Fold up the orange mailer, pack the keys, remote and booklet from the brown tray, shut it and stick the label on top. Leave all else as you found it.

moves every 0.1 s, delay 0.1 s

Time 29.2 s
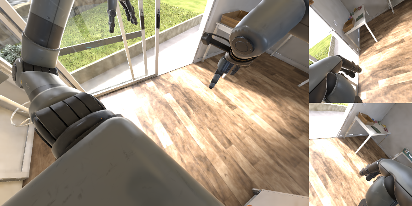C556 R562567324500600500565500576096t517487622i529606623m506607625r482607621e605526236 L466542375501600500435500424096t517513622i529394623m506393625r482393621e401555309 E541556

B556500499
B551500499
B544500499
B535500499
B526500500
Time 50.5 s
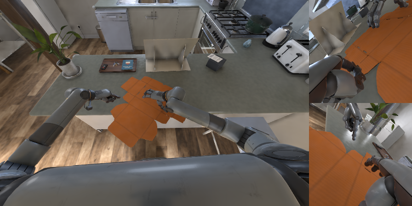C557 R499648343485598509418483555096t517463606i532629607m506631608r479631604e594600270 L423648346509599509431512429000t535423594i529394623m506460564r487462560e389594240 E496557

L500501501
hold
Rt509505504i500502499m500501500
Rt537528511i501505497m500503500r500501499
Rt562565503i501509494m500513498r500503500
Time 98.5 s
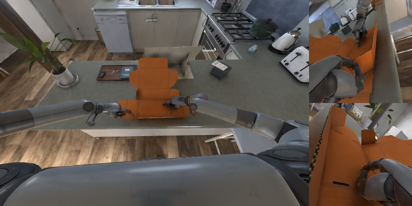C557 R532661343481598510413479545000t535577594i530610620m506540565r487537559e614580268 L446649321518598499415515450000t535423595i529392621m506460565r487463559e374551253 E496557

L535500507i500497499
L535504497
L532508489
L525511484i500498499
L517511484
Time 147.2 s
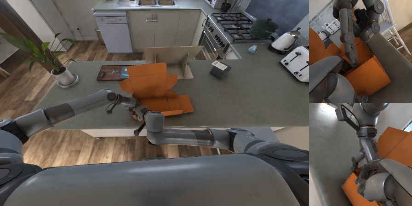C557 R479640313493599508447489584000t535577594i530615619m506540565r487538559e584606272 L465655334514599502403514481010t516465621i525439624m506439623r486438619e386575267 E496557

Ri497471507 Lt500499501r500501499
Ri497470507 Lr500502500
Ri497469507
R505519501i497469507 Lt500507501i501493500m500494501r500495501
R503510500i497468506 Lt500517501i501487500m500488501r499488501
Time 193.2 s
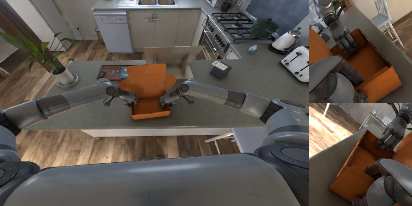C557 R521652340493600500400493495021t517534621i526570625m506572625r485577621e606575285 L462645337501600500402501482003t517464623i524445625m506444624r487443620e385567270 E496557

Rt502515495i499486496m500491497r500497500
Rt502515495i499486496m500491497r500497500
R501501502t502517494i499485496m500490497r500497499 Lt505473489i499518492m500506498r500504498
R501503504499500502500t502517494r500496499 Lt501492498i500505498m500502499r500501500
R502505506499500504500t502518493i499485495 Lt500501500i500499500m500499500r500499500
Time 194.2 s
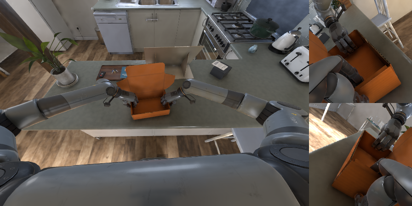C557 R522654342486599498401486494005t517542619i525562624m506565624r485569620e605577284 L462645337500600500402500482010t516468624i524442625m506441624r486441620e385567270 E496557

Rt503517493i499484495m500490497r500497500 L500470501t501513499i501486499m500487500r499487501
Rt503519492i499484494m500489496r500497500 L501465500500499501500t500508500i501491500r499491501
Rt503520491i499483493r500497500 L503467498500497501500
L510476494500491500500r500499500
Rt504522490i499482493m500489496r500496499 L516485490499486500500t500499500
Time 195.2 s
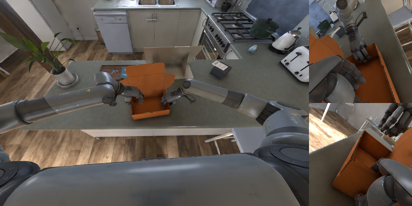C557 R522654343486599498401486493003t517543619i525561624m506563624r486566620e605577284 L472625330499600500412499452036t517480623i526427625m506427624r485427621e381561266 E496557

L518495488500484500500e506516501
L519495488500483500500e508520502
L517496490500485500500
L510498495500491500500
L502500499
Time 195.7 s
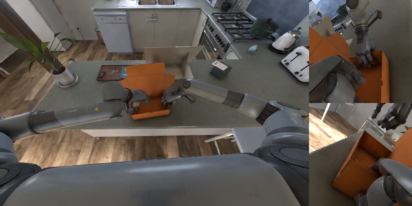C557 R522654343486599498401486493003t517543619i525561624m506563624r486566620e605577284 L482622323500600500431500428036t517480623i526427625m506427624r485427621e384571266 E496557

hold
hold
Rt505522489m500487494r500495499
hold
L499500502
hold
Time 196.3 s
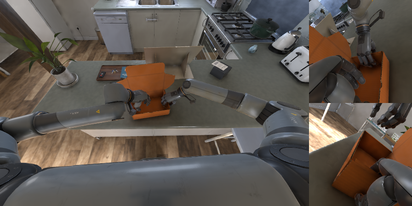C557 R522654343486599498401486493003t517543619i525561624m506563624r486566621e605577284 L483622322500600499433499426036t517480623i526427625m506427624r485427621e384572266 E496557

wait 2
Lt506497501i501495500m500499501
Lt531482497i502481500m500488502r499494501
Lt549462485i505451489m500456500r498481501
Lt546444467i506442478m500437488r495450492
Lt518437456i505453474m500438476r494438477
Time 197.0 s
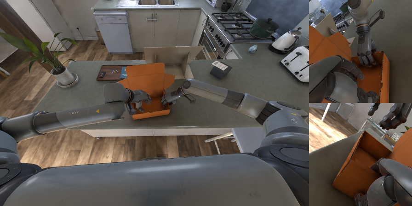C557 R522654343486599498401486493003t517543619i525561624m506563624r486566621e605577284 L483622322500600500433499426040t547465621i528406624m506411628r484420622e384572266 E496557

Lt490450464
Rt504522490r500494498 Lt487474482i501494494m500489492r499486491
Lt490492496i500501501m500502502r500498498
L499501501t497505507i499508507m500526516r501513509
Lt492512513i498519515m500580511r505556516
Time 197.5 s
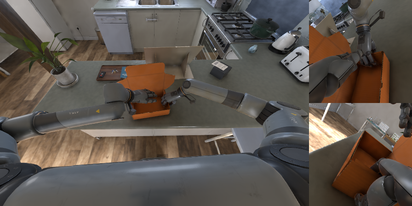C557 R522654343486599498401486493003t517542620i525560624m506563624r486566620e605577284 L483622322500600500433500426026t561400576i533361601m506353608r479363604e384572266 E496557

Lt484518516i497524517m500602472r508594488
Lt478516512i498518512m500577445r507584450
Lt482512506m500531450
Lt490506502i499506503r500509467
Lt497504502m500500493
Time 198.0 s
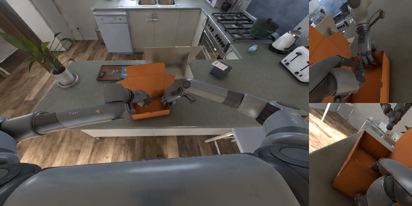C557 R522654343486599498401486493003t517542620i525560624m506563624r486566620e605577285 L483622322500600500433499426000t539419594i530386619m506460574r487463572e384572266 E496557

Lt499502500m500499495r500499494
L501502498500495500500t499501501r500499495
L502504493500487500500t499500499
L503505489500482500500
L503505489500481500500
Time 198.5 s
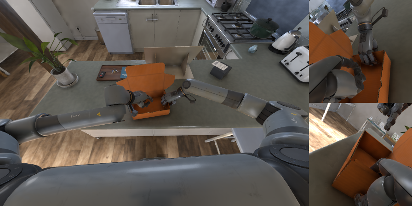C557 R522654342486599498401486493003t517542620i525560624m506563624r486566620e605577284 L483623321500600499440500420000t535423595i530390621m506460565r487463560e385575265 E496557

L505505489500482500500
L508506490500481500500
Rt504521490i499482492 L518506494500485501500
L532506500500491501500
L541505505500496501500e541520527
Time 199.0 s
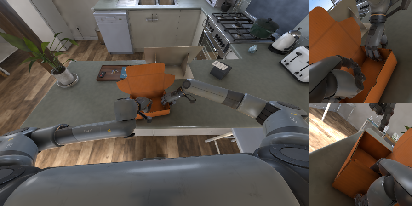C557 R522654343486599498401486493003t517542620i525560624m506563624r486566620e605577285 L488625315500600500470500405000t535422594i530390621m506460565r487463559e394588265 E496557

R500505500 L543505508e541514527
L541507508500500500500e539511522
L537510507e535509517
R500505500500501500500 L525514507
L511519506
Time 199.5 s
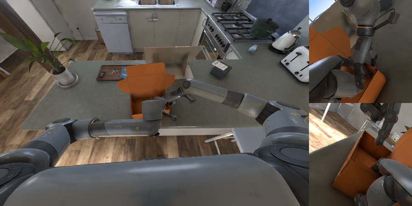C557 R522654343486599498401486493003t517542620i525560624m506563624r486565620e604577285 L510629318499600499474499403000t535422594i530390621m506460565r487463559e415596278 E496557

L502519504
L499515501
L498511500
L498509501
L498509501
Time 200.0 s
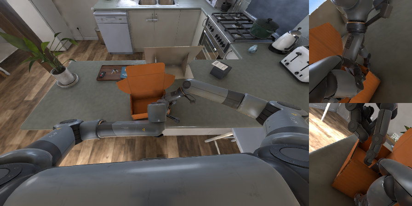C557 R522654343486599499401486494003t517542620i525560624m506563624r486566620e605577284 L513637319500600500474500404000t535422594i530390621m506460565r487463559e418598277 E496557

L497512501
L496515502
Rt505520491i499483493m500487493r500494498 L495517502i500501500
L495517503
Li499505502
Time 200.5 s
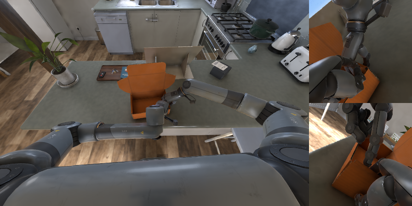C557 R522654343486599499401486494003t517542620i525560624m506563624r486565620e605577285 L513639320503600504473504404000t535422594i530386619m506460565r487463559e416599275 E496557

Li499506502
hold
Li500503501
L500495501
L499486500i500500501e500495506
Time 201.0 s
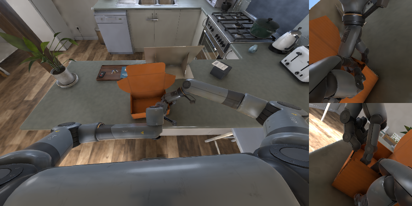C557 R522654342486599498401486494003t518542620i525560624m506562623r486564620e605577284 L511643319500600501473501404000t535422594i530390620m506460565r487463559e416599274 E496557

L499481500e500494507
L500481501e501495506
L504487502
L509496502i500500499
L509501502
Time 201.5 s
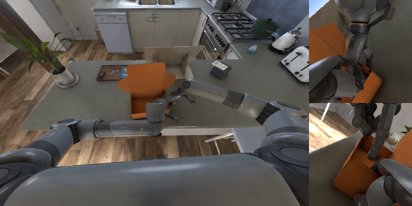C557 R522654342486599498401486494003t517542620i525560624m506562623r486564620e605577284 L512634319500600500474500403000t535422594i529390621m506460565r487463559e417597277 E496557

hold
hold
L499502501
L500505501500501500500
L500509500500502500500
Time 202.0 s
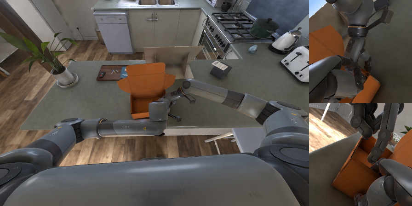C557 R522654343486599498401486494003t517542620i525560624m506562623r486564620e605577284 L514635320500600500474500404000t535422594i530390620m506460565r487463559e419598278 E496557

L499510500500502500500
L498509501
L498509501i500501501
L498512501i500502501
L497514502
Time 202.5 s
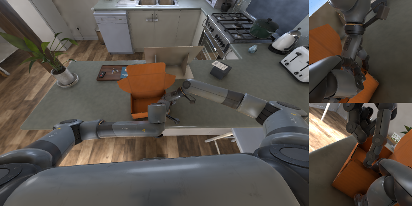C557 R522654343486599499401486494003t517541620i525560624m506562623r486564620e605577285 L514638320501600501471502404000t535422594i530389620m506460565r487463559e418598277 E496557

L497516502
L497516502
Li500503502
hold
hold
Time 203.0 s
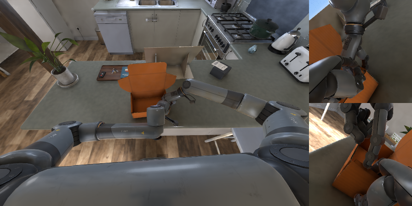C557 R522654343486599499401486494003t517541620i525560624m506562623r486564620e605577285 L514639320503600505470505405000t535422594i530386618m506460565r487463559e417599276 E496557

Rt502516494i499488496m500491496r500496498 L497517504i499507503
Rt501506498i500496499m500497499r500499499 L497520504i499508504
Rt500500499i500501500m500501500r500501500 Li499510504
Rt501499500i500502500m500502500r500502501 L495518504i499512505
Rt501499500i500502500m500502500r500503501 Li498515506
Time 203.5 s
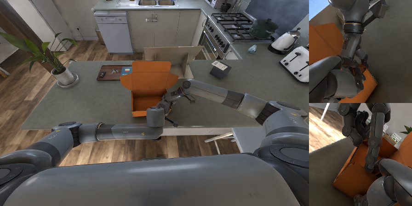C557 R523654343486599499401486494006t516539621i525560624m506562624r486564619e605577286 L514640320504600506470507405000t535422594i531380616m506460565r487463559e416599276 E496557

Rt501500500r500502500
Rr500500499 Li498516506
Rm500499500r500498500 Li498517506
Rr500497500 Li498518507
Rt501502499
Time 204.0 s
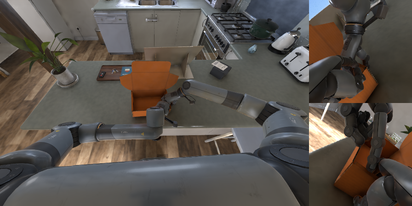C557 R522655343486599499401486494009t517537621i525562624m506564624r486566620e605578285 L514640320504600506470507405000t535422594i530382617m506460565r487463559e416599275 E496557

R500502503m500499500 Li498519507
R500503504r500499500 Li498520507
Li498522507
Rt500502499 Li498523507
Rr500499500
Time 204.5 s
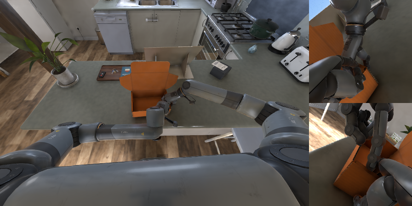C557 R522655343486599499401486494008t517538620i525562624m506563624r486564620e604578285 L514640320504600507471507405000t535422594i530383618m506460565r487463559e416599275 E496557

Li498524507
Rt500503499r500498500 Li498524507
Li497525507
Li497525507
Rr500498499 Li497526507
